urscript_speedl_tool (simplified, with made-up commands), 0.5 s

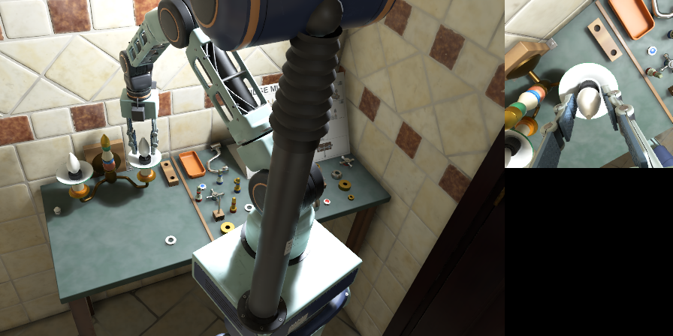R -242 864 1023, 0 100 0, 100 0 5, 41. Base. Camera 1049, 6 67 74, 100 -9 0

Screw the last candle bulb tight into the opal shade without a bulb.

speedl(in_tool([0.000, 0.000, 0.000, 0.00, 0.00, -2.16]), a=5)
rq_move(179)
set_base([0.000, 0.000, 0.000])
